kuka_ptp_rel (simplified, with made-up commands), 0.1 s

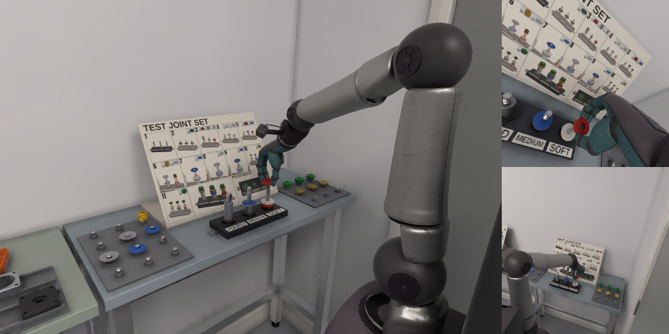R joints -8 5 -34 108 10 31 -11, 492 -165 96, 0 0 -100, 94 -34 0, 27, tips 15 26 124, 24 69 125, 6 67 125, -10 43 57, -22 42 51. Torso joints 486. Base. Camera -28 547 428, 61 -73 -32, -76 -64 3

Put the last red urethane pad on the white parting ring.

GRIP(12.1)
